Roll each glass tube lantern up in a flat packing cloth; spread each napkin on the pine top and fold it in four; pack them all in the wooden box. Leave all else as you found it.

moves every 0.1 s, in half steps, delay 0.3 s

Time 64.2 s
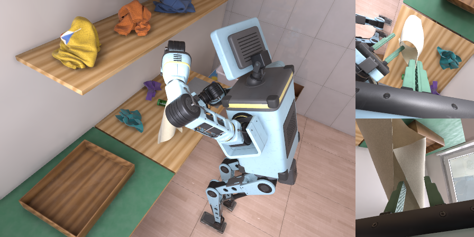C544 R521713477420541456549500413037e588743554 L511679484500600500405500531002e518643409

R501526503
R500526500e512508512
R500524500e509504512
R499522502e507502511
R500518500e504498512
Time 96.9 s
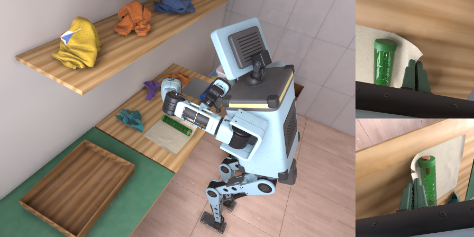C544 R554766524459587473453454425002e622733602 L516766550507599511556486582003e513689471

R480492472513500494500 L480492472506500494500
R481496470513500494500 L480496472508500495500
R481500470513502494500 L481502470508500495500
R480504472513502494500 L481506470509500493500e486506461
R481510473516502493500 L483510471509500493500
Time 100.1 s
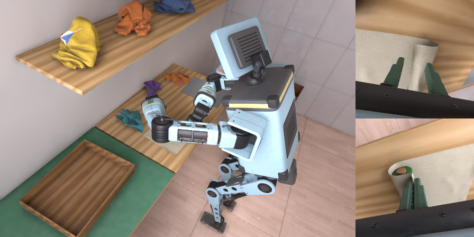C544 R541772505479597515443501418002e580723569 L500768527523591534552458575046e502696435

L518490520474500517500
L516488519474500517511
L516488519475500518500
L514492515480500514504
L510494511485500510500
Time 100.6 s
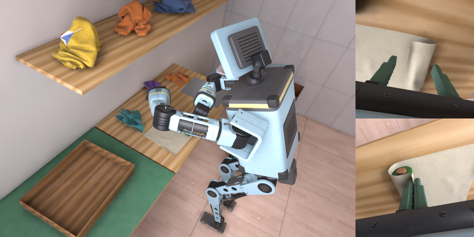C544 R541772505479597515443501418002e580723569 L503764530511598517556480581069e503687447

L506496506491500507500
hold
hold
hold
R500500500500500500510
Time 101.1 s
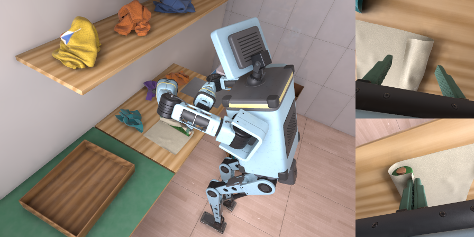C544 R541772505479597515443501418002e580723569 L507762533500600501557500582084e508683460

R499502497500500500509
R498502496
R496500495500500500508
R496498495
R497496493500500500507
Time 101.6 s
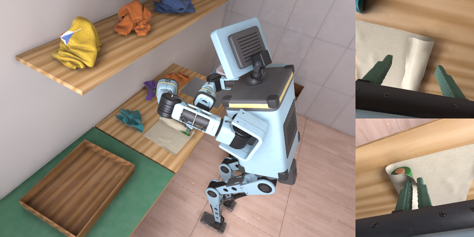C544 R541772505479597515443500418011e580723569 L507762533499600501557500582084e508683460

R496488495
R498478496500500500506
R498468496e487470499
R498462496500500500506e484454504
R500464504499496502500e490462513
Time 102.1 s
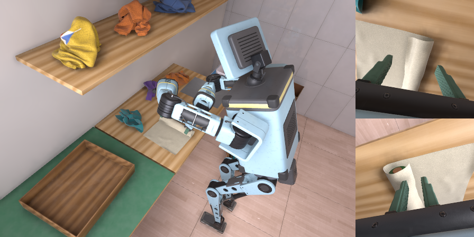C544 R540770503479597515443500418032e579722567 L507762533500600501557500582084e508683460

R502470513496490502506
R505482526491484507500
R506490536489478510507
R509496543488474512500
R510498546488472512506
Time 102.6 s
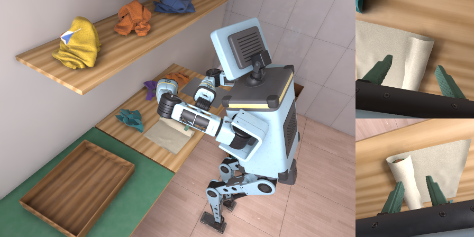C544 R540761506475596510449496414044e579714573 L507762533500600501557500582084e508683460

R510500546488472512500
R510500546488472512506
R513500545487472511500
R513498545486470512506
R513498545487470513500e580492562
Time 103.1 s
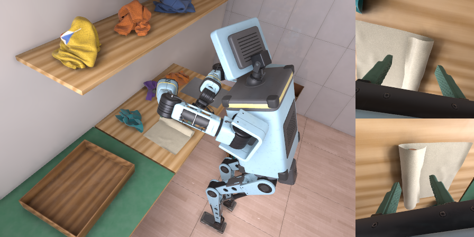C544 R542761517465594494471484406062e590714589 L507762533499600501557500582084e508683460

R513498545488472512507e576488553
R513498545487472511500e579488547
R512500542487472511505e577490542
R510500541489472514500
R508502537492474516505
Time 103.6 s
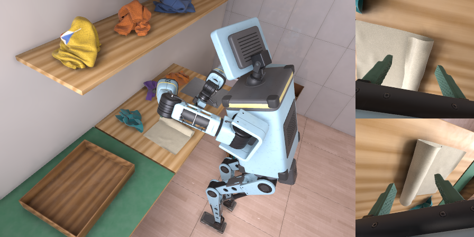C544 R546760529459587473500471404076e610713606 L507762533500600501557500582084e508683460

R499502532495476520500
R494504525496478523503
R494506522497478524500
R493508519497478524504
R493508519497478524500
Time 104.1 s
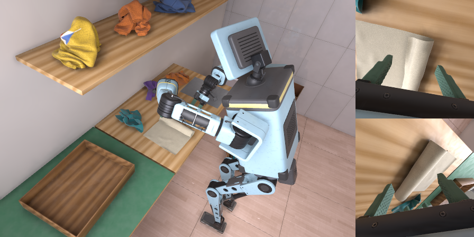C544 R548760539455578456528466410089e628711614 L507762533500600501557500582084e508683460

R493506519498478527505
R492506521498478527500
R493506519499478525503
R493504519499478525500
R493506519498478527505
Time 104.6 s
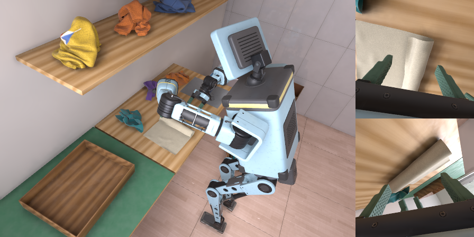C544 R546762544449565444553474420098e637712616 L507762533500600501557500582084e508683460

R495506520498478527500
R495506520498480527503
R495504520499480525500
R495504516500480523500
R496504511499484518500
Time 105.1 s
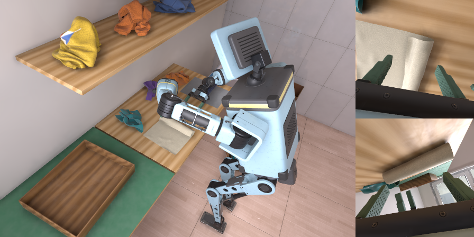C544 R544764550447551432574489434109e644719614 L507762533499600501557500582084e508683460

R498502508497490512500
hold
R499500502501500503500
R500502500
hold
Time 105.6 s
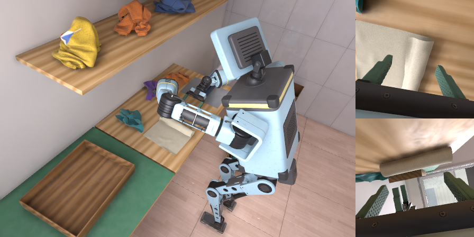C544 R543765553449542425582500443109e645724612 L507762533500600501557500582084e508683460

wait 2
L507502500497500501500
L515506495493500503500e506490513
L526510492491500507500
L537512489488500509497
L542514488485500510500
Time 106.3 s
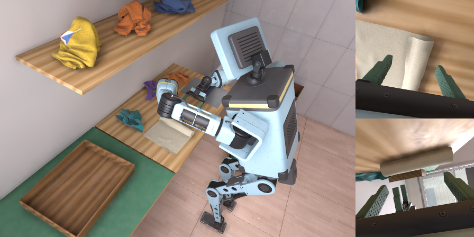C544 R543765553448543426582500443109e645725612 L508762533499600499557501582084e508682461

L543514486485500510500
L543514486485500510500
L542516485485500510500
L532518489489500507500
L522522490492500505500e513502522
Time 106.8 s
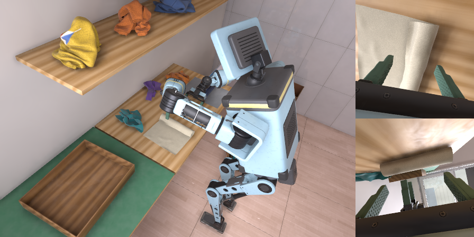C544 R543765553448543426582500443109e645725612 L518766530491599487556516581081e512681468

L510526492495500504500
L501526494
L497528493
L495528492
L495528492
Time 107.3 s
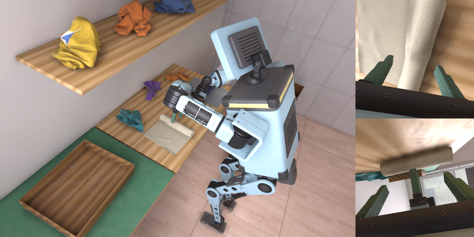C544 R543765553448543426582500443109e645724612 L524771527485597479555526580081e515682473

L496526495
L498520496
L499512497
hold
hold
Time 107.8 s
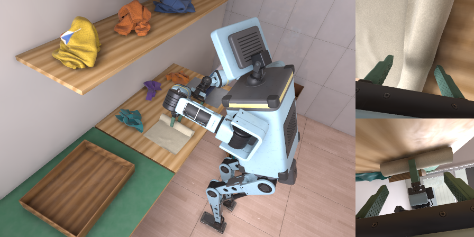C544 R543765553448543426582500443109e645724612 L523778526485597479554526580081e514686473

hold
L500502500500500500496
L501502503
L502502504500500500496
L502500504500500500496
L502500501500500500496
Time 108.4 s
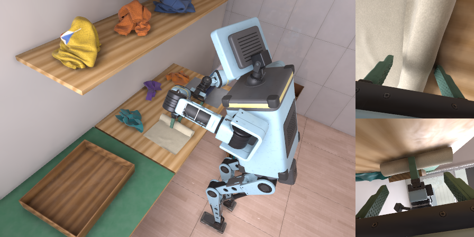C544 R543765553448543426582500443109e645724612 L523780525485597479554526580079e514687473

L500500500500500500496
L500500500500500500496
L500500500500500500496
L500500500500500500496
L500500500500500500496
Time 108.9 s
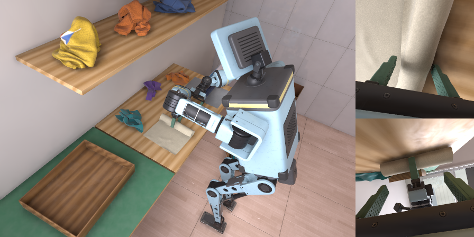C544 R543765553448543426582500443109e645724612 L523780526485597479555526580069e514688473

L500500500500500500496
L500500500500500500496
L500500500500500500496
L500500500500500500496
L500500500500500500496
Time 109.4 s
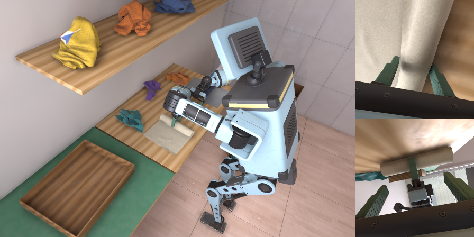C544 R543765553448543426582500443109e645724612 L523780526485597479555526580057e514688473

L500500500500500500496
L500500500500500500496
hold
L500500500500500500496
L500500500500500500496
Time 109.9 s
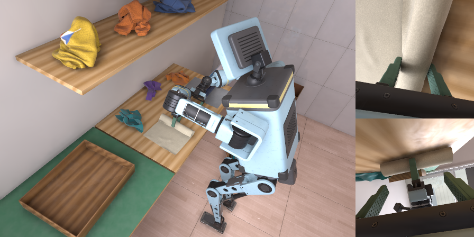C544 R543765553448543426582500443109e645724612 L523780526485597479555526580050e514688473

L500500500500500500505
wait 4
L500498500502500497500
L500496500506500494500
L498492499511500493500
L498490499518500490500
L498490499520500486500e477488453
L499492497521500485500
L498494496523500486500
L498496496524500484500
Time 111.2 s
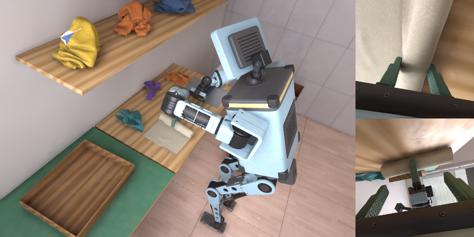C544 R543765553448542426582500443109e645724612 L523779526490599487556516581050e511687468

L498496496524500484500
L498498496524500484505
L499500497524500484500
L499502497522500483505
L498502496522500483500
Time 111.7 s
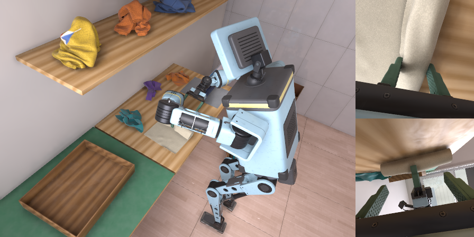C544 R543765553448543426582500443109e645724612 L522777525506599511556488582047e504689450

L499504495524500484500
L500506496524500484505
L500508496521500485500e499528455
L499510495521500485500e501530459
L499512495520500486500
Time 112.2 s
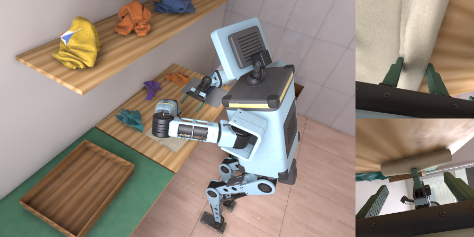C544 R543765553448543426582500443109e645724612 L522776524520593530553464577044e502695437

L499514495514500488500
L497518493509500493500
L499520495
L500522496
L500522496
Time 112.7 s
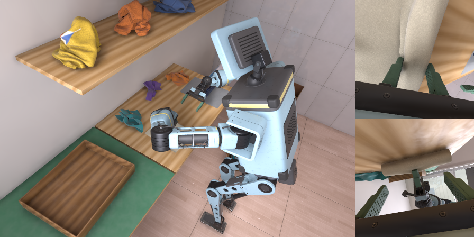C544 R543765553448543426582500443109e645724612 L521777523531582547547443568044e502702426

hold
hold
L499512497
L500502500493502500510
L501498503495502501508
L503494507499500502508
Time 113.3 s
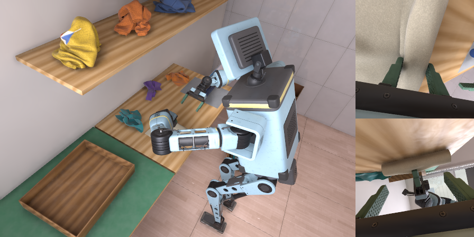C544 R543765553448543426582500443109e645725612 L521777523532580550546440566045e503704424

L504492505
L502494504
R500500500
L502500501
hold
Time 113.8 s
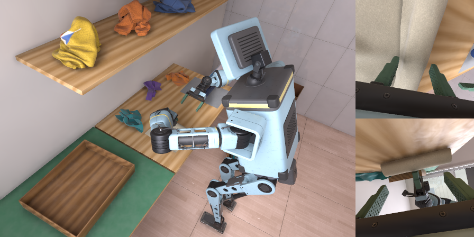C544 R543765553448543426582500443109e645724612 L521776523532582548547442567060e502703425

hold
hold
hold
hold
hold
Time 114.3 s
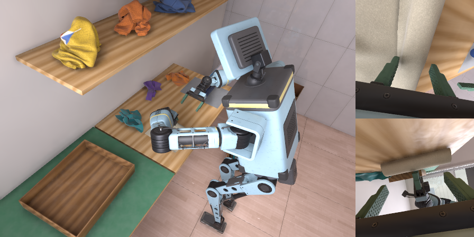C544 R543765553448543426582500443109e645724612 L521775524532582548547442567060e502702425

L499496497
L496492495498500499503
L492484493
L493478491500500500503
L493474489
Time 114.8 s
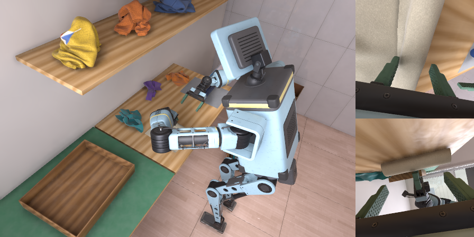C544 R543765553448543426582500443109e645724612 L521775523532582548547442567060e502702425

L490472485
L493474477499500502500e499476478
L494476471498498503500
L495476462499498506500
L496476453499498506500
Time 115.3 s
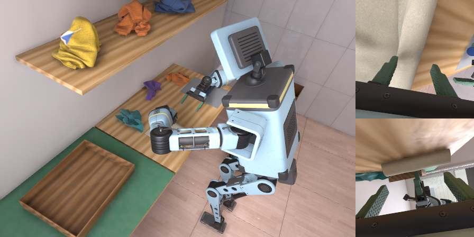C544 R543765553448543426582500443109e645724612 L519769520532582548546442567065e502699421

L495478450498498508500
L495478450498496508500
L496480453498496508500
L496480456497498505500
L497486466498498503500
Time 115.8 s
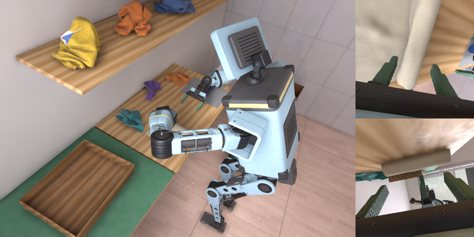C544 R543765553448543426582500443109e645725612 L518763510527584547548446569065e503693410

L498490480e507488481
L499496490499500502500
hold
hold
hold
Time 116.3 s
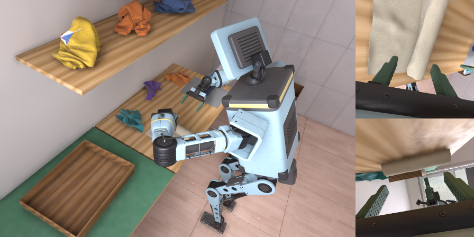C544 R543765553448543426582500443109e645724612 L517758500521586547549449571065e506689400

R493500491
R486502480
R477504465
R470504454e457504493
R465504446
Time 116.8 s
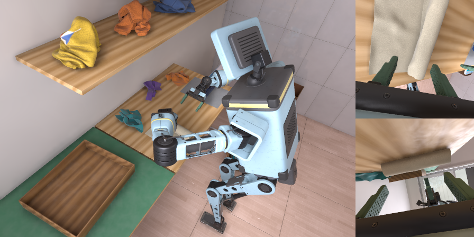C544 R542765552448542426582500443109e644725611 L517758499521586546549450571065e506689400

R461504444
R462504442
R461506441
R461504441
R462504442
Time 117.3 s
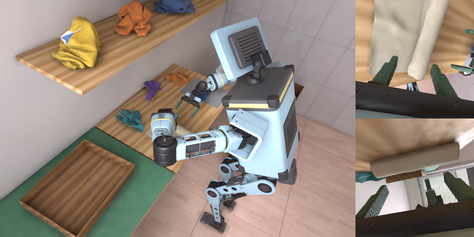C544 R532766537449542425582500443109e630727608 L517758499521586546549450571065e506689400

R462504442
R465506446
R470508456e455498478
R479512469
R489514487
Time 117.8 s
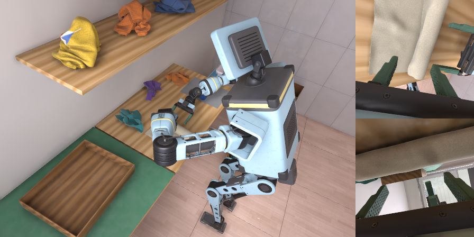C544 R523767523449542425582500443109e618729602 L517758499521586546549450571065e506689400

R498514499
R502512504
R502508504
hold
R502502501
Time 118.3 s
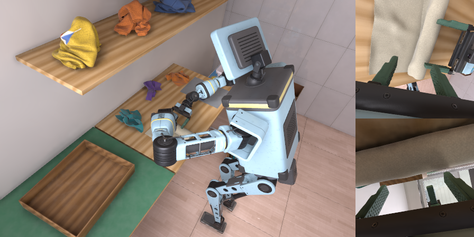C544 R519771518448543426582501443109e611730598 L517758499521586546549450571065e506689400

hold
hold
R500502500
R502504501
hold
R499502502
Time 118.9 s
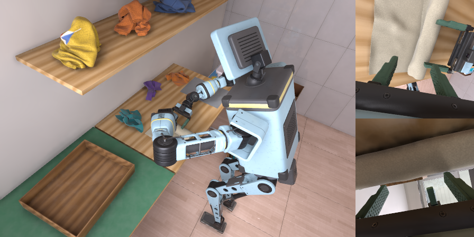C544 R519772518448543426582501443109e612731598 L517758499521586546549450571065e506689400

hold
R500500500
hold
R500502500
hold
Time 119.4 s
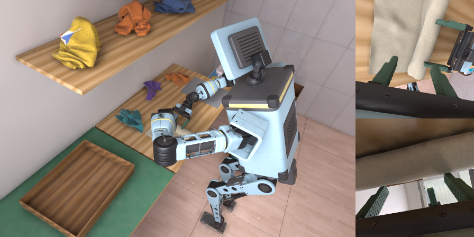C544 R519772518449543426582500443109e612731598 L517758499521586546549450571065e506689400

R502502501
hold
hold
hold
hold
hold
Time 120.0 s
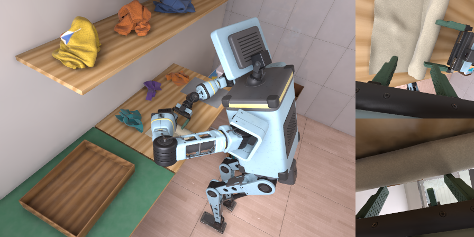C544 R520773519448543426582500443109e612731598 L517758499521586546549450571065e506689400

hold
R500502500
R500504500
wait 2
R498504499
R496504495
R493506489
R490506485
R487506483
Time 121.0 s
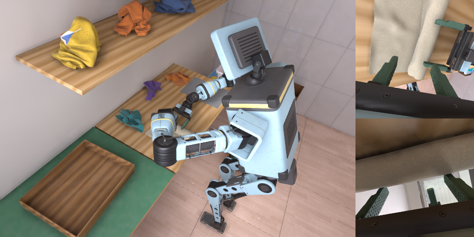C544 R519773518448542425582500443109e612732598 L517758499521586546549450571065e506689400

R488506481
R488506481
R487506483
R486506480
R488504481
